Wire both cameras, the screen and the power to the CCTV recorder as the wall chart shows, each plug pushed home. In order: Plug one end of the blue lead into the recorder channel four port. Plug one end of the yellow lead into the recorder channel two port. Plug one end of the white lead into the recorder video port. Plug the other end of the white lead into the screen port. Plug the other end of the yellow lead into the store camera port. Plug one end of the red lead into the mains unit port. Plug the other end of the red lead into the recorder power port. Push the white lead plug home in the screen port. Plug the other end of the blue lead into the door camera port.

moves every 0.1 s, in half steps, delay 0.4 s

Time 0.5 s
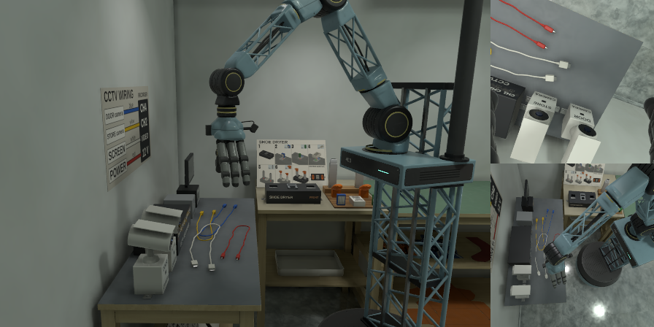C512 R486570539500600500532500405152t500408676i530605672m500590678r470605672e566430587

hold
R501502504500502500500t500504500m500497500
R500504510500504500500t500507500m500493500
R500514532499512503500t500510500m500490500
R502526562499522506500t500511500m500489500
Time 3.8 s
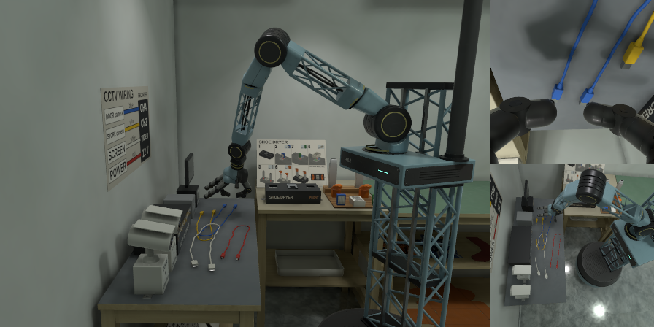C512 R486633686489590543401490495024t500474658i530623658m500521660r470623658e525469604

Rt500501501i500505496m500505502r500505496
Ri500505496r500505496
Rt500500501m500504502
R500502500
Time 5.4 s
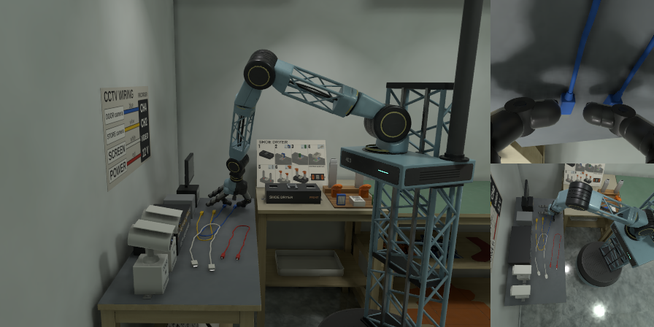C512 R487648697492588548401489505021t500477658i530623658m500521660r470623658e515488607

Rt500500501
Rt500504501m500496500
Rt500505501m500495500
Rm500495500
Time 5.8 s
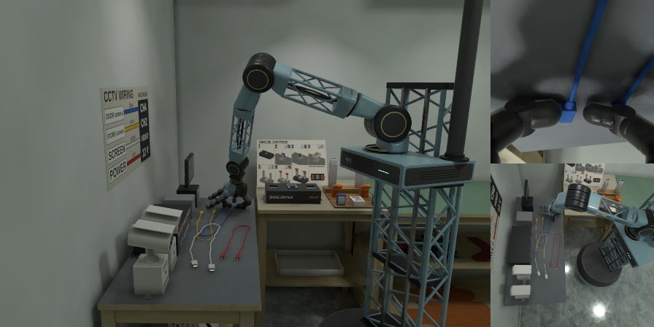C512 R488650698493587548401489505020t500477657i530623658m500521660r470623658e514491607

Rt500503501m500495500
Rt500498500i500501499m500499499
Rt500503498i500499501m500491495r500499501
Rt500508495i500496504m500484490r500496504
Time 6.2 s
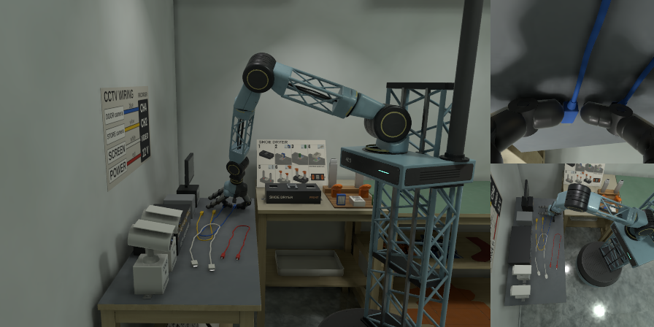C512 R488651698493587548401489505014t500481657i530623658m500517660r470623658e514491607

Rt500511494i500492506m500481489r500492507
Ri500491507r500491507
Rt500512494i500492506m500483491r500492506
R500500500i500492506r500492506
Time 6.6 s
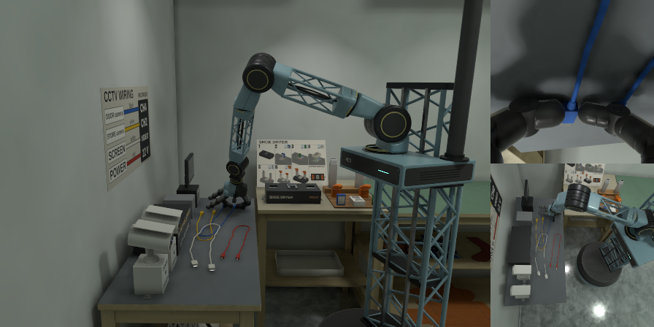C512 R488651698493587548401489505012t500481657i530623659m500516660r470623659e514491607

R502498499r500492505
R502490499i500492505m500482491r500493504
R501480497i500492505r500497502
R501474497t500512493i500492505r500495503
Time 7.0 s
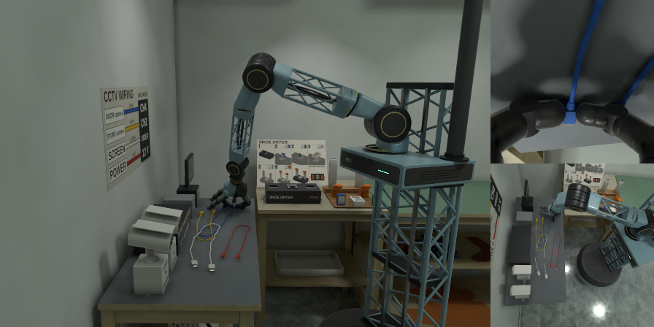C512 R487651698492587548401489505009t500481657i530616664m500513658r470614666e514491607

R499472496t500509496i500492505m500487494r500494503
R499476498t500505497i500492505m500493497r500496502
R497484499i500494503r500497501
R500492500i500497501r500496502
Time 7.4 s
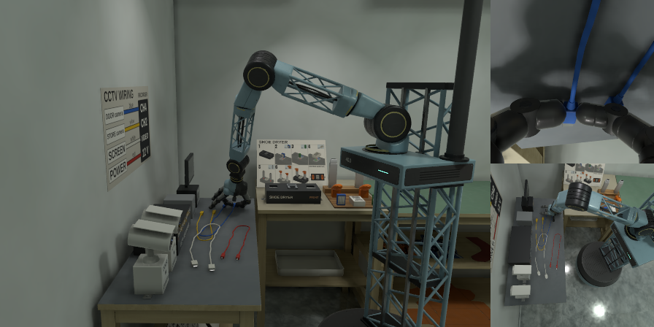C512 R487648697492587548401488505009t500482657i530608670m500514659r470607671e515489607

hold
Ri500498501r500496502
Ri500497501
hold
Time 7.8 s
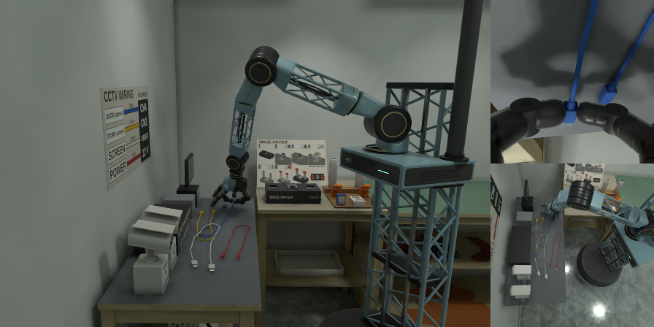C512 R487644697492587548401489505010t500482657i530599675m500514660r470601674e517485606

R501498497
R499494491500496500500i500498500r500499500
R493484473500486500500
R491468448500472500500
R485454425499460498500
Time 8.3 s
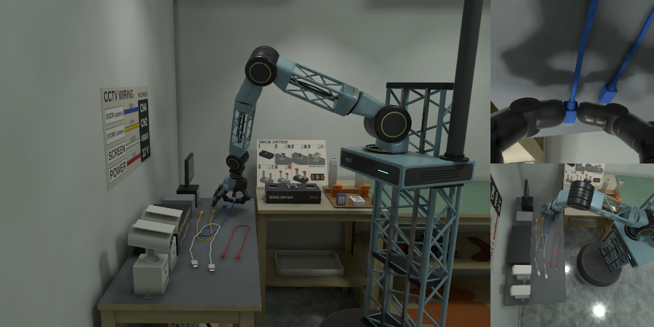C512 R487643697493587548401489505010t500481657i530596676m500514660r470596676e517485605

R484446409499452498500t500507496i500501500m500490495r500499500
R481444406499448498500t500508496m500488494
R482442403499448498500t500509495m500486493e551420494
R480442404499448498500t500511494m500484491
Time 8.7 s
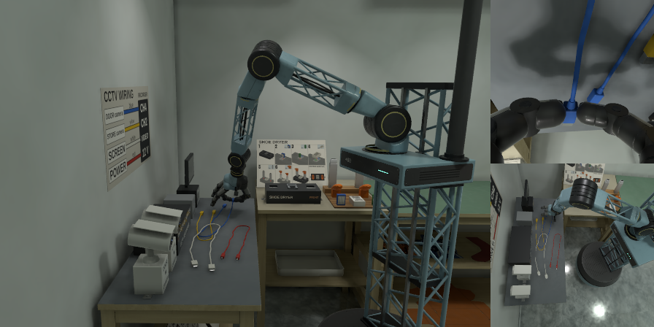C512 R486639689486587547401489491010t500481657i530594676m500514660r470595676e519480603

R479444403499448498500t500512493m500483490
R479454403501446497500m500482490
R478468398501446497500t500514493m500481490
R477490397499448498500
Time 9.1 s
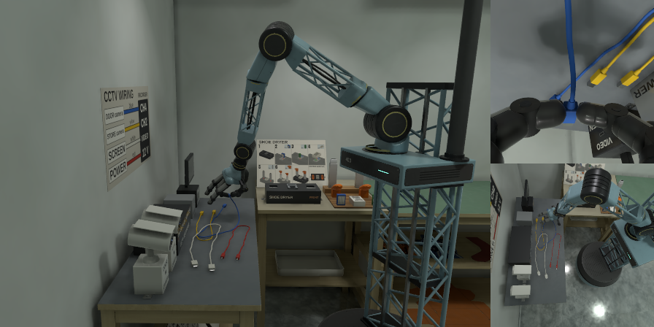C512 R482629672473588540409490460009t500482657i530595676m500514660r470594676e528464599

R476510398499448498500
R475528401499448498500
R473544402499448498500
R475552403499448498500
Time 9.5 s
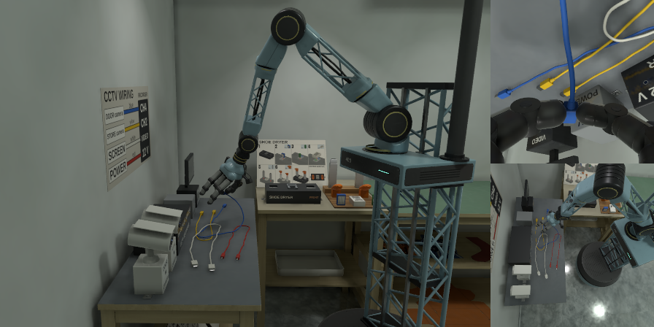C512 R477619648461588526434492425008t500482657i530595676m500514660r470594676e538452598

R474556406499446498500
R472554410500448500500
R469552417500454500500
R467544435500464500500e470540520
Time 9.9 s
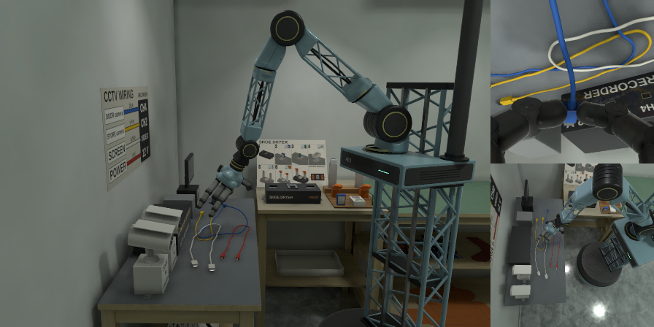C512 R471625627455589510466494406008t500483658i530595676m500514660r470594676e537453597

R467532462499478498500e478532528
R473518485497490499500e485522525
R484508494e493512515
R493502500t500510494i500499501m500486493r500499501e497504507
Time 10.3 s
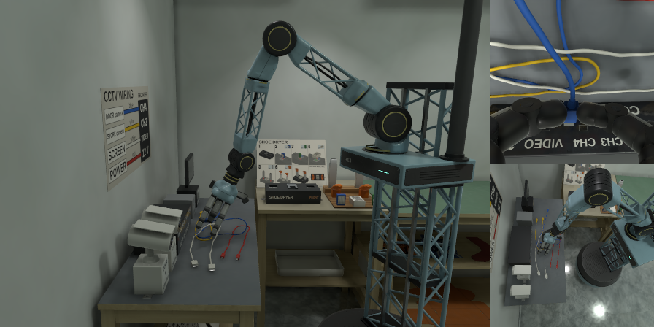C512 R465636608455589495501495400008t500483658i530595676m500514660r470594676e530462597

Rt500506496i500497501m500491496r500498501e499502506
Ri500498501r500499501
hold
Ri500501500r500501500
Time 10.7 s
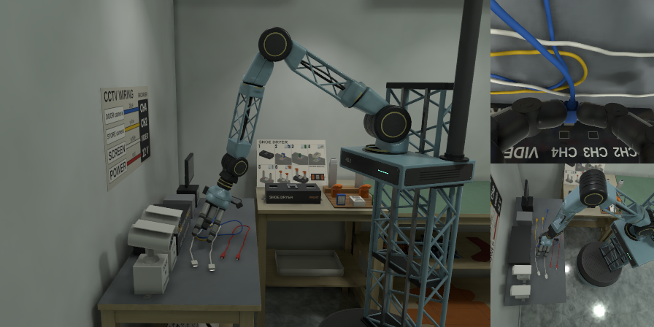C512 R461640604456590491508494400008t500483658i530595676m500514660r470594676e526467601

R497500499
R491500501
R484498501498500501500
R476498500496500501500
R471498500
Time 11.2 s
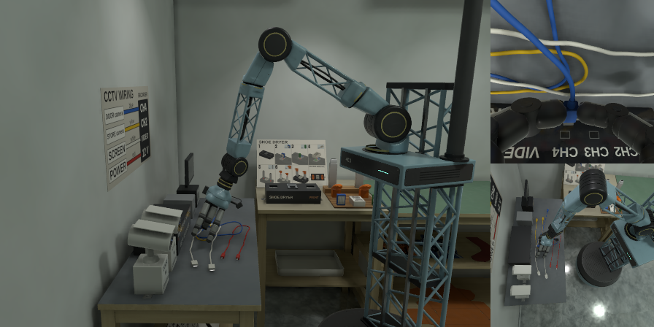C512 R460640604456589491508494400009t500482658i530593677m500515660r470594677e526467601

R473498504497502499500
R477498501
R483500500498500501500
R486500500
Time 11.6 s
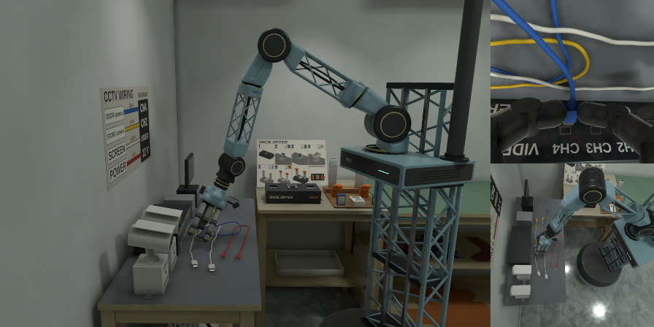C512 R457640604456589490508493401009t500482658i530594677m500515660r470594677e526468604

R487500499
R490500500
R493500500
hold
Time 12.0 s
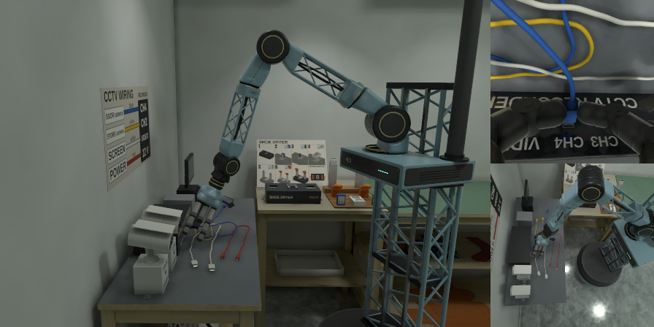C512 R452640604456589489507491401009t500482658i530594677m500515660r470594677e525469609

Rt500508496i500501499m500489495r500500499
Rt500509495m500487494
Rt500510494m500485492
Rt500512493m500482490
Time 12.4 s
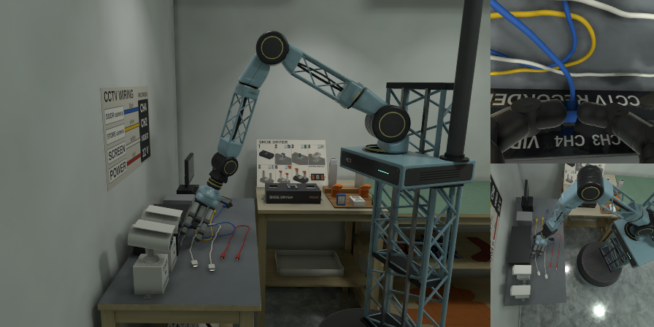C512 R450640605456589489507491401009t500482658i530594677m500515660r470594677e525470610

R494500499t500515491m500477487
R493498500t500515490m500477486
R490498500500498500500t500516490
R487498499
R487498499500498500500
R484498499500498500500
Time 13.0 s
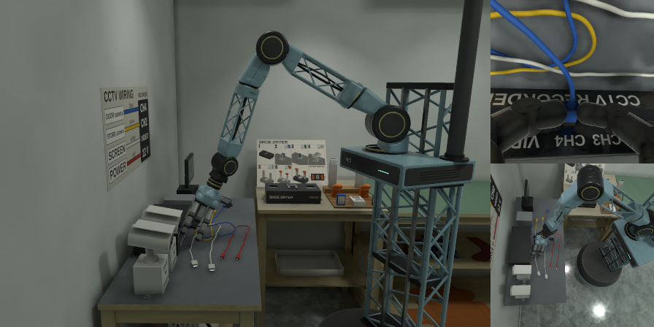C512 R450640605456589489507491401008t500483658i530595676m500514660r470594676e525470610

R483498497
R482498498498500501500
R478498496498498501500
R475498495498496501500t500515492m500476485
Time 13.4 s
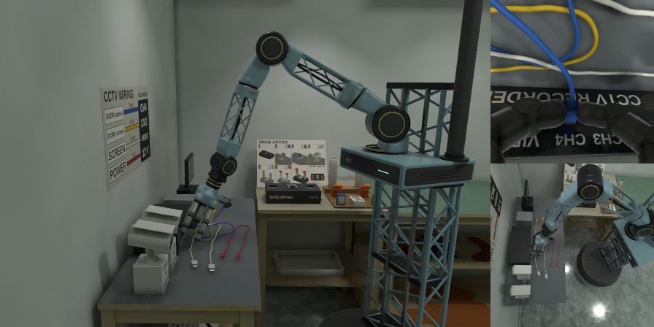C512 R450640605456589488509492401008t500483657i530595676m500514660r470595676e525471612

R474498494498496501500
R474498494498498501500
R475498493
R478500493498500501500
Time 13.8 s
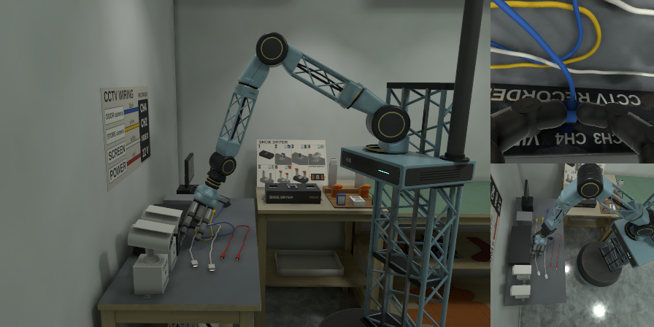C512 R449640605457589487511492401008t500483657i530595676m500514660r470595676e525471615

hold
hold
Rt500514492m500477486r500500501
R483500493t500507496m500488494r500500501
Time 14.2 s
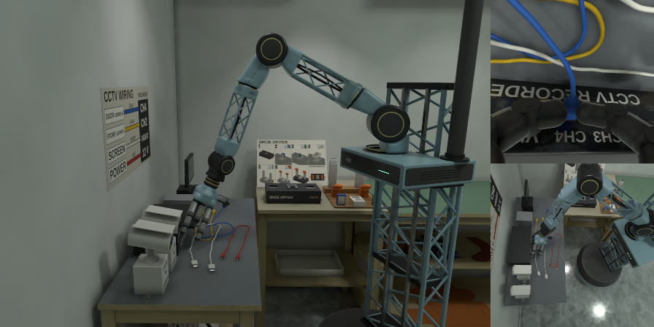C512 R448640605457589486516492402008t500483658i530595676m500514660r470594676e525472619

R487500495t500499500m500499500r500500499
R491500497500502500500m500501500r500501499
R494500499502502499500t500499500r500501499
R503504501503504501500t500499500m500501500
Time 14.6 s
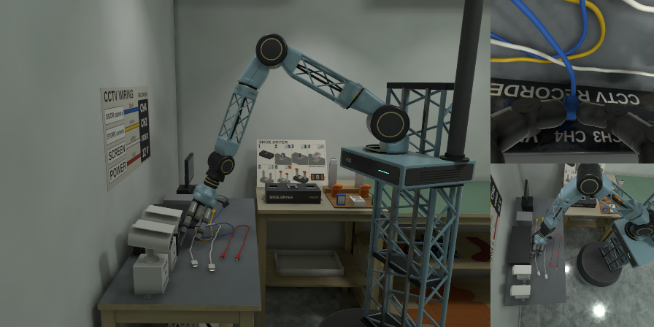C512 R448640605457589485516491402008t500483658i530595676m500514660r470594676e525472620

R507508503506506501500t500498500i500504498m500502500r500504498
R508510502507506503500t500495500i500507497m500506500r500508496
R507506503t500495500i500515492m500506500r500515492
R504504502503502501500i500517490m500505500r500521488
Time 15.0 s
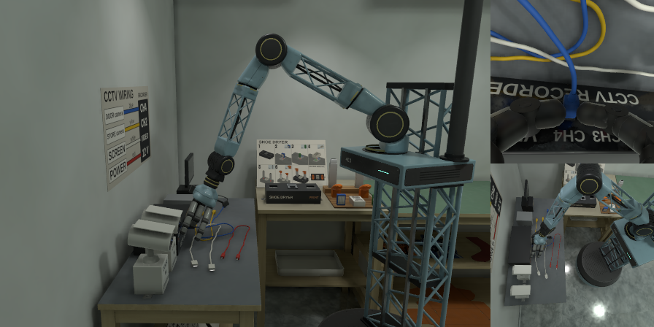C512 R448640605457589485518492402010t500482658i530595676m500515660r470593676e525472620

Rt500499500i500516490m500501500r500516490
Rt500501500i500513491r500511492
Rt500503500i500512491r500510492
Rt500506500m500495500
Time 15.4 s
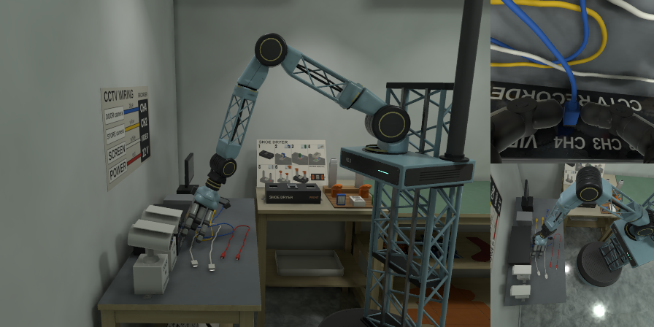C512 R449641605455589488516495401018t500478658i530601673m500519660r470601672e524472610

hold
Rm500495500
Rt500503500m500501500
Rt500500499m500496498
